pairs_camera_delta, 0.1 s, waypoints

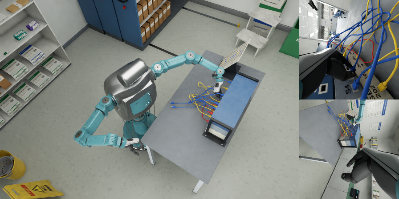R -61 340 1369, 47 81 35, 78 -57 26, 14, tips 15 26 124, 15 68 126, 6 44 74. L 611 -27 1823, 50 72 49, 61 -69 39, 2, tips 16 -34 124, 17 -58 126, 7 -45 62. Base. Camera 2526, -9 -52 -85

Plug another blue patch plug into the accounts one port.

R: position x=+0 y=+0 z=+0 rotation rx=-0.1 ry=+0.1 rz=+0.2 grip=-1 thumb thumb_x=+0 thumb_y=+0 thumb_z=+0 index index_x=+0 index_y=+0 index_z=+0 middle middle_x=+0 middle_y=+0 middle_z=+0 | L: position x=+8 y=+5 z=-4 rotation rx=+0.2 ry=-0.2 rz=-0.5 grip=-2 thumb thumb_x=+3 thumb_y=-29 thumb_z=-13 index index_x=+4 index_y=+30 index_z=-14 middle middle_x=+0 middle_y=+0 middle_z=+1 | base forward=+0 left=+0 turn_left=+0.0
